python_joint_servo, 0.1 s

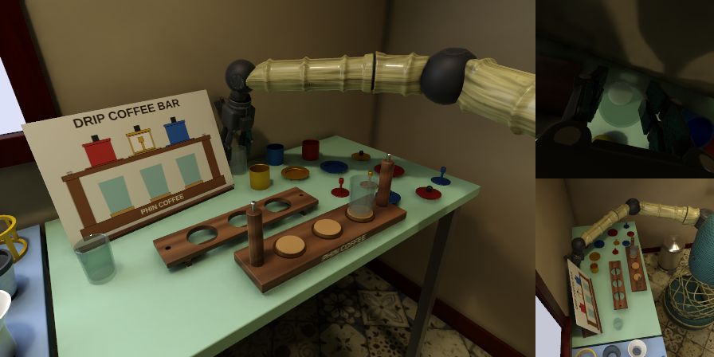R joints 98 19 81 61 90 75 -140, 1022 -70 74, 28 1 -96, 4 -100 0, 55. Torso joints 459. Camera 210 367 433, 74 -50 -45, -58 -82 -3
arm.servo_j([1.717, 0.333, 1.406, 1.057, 1.564, 1.315, -2.445])
arm.gripper.move(0.055)
torso.move(0.459)

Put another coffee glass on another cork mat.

arm.servo_j([1.730, 0.338, 1.410, 1.065, 1.571, 1.326, -2.443])
arm.gripper.move(0.049)
